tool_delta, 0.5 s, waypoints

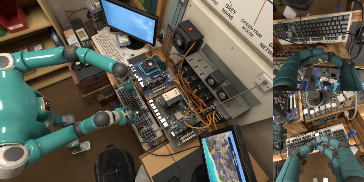R -7 806 221, 57 76 31, 31 15 -94, 0, tips 0 -10 145, 12 13 146, -12 0 144. L -11 831 379, 24 97 -3, -32 11 94, 0, tips 0 8 129, 12 4 128, -12 -7 131. Base. Camera 1776, 2 91 42, 100 -2 0

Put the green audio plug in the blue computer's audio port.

R500500500t500519490i500485494m500491495 L481514489505502511500t500489492i500504497m500512494
